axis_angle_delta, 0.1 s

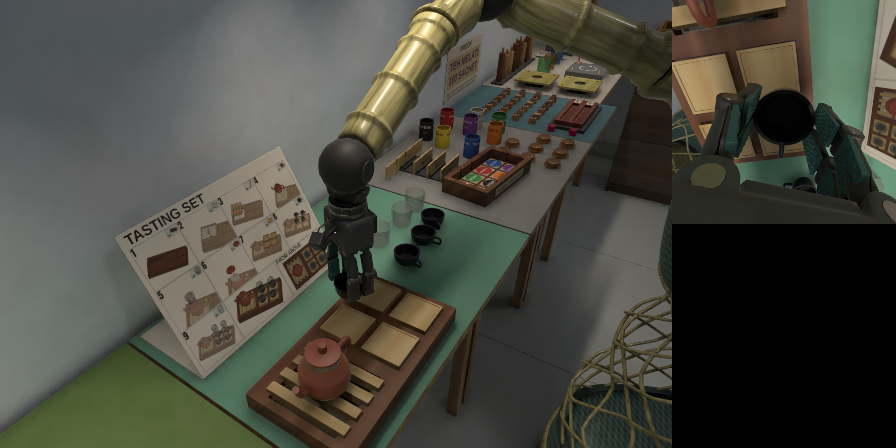R 776 123 874, 0 -1 -100, 61 -79 0, 57. Camera 679 811 1460, 14 -82 -56, -99 -14 -4

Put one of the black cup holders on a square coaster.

position: 0.2 2.8 -2.1; rotation: 0.01 -0.01 1.00 10.6; gripper: 5.1
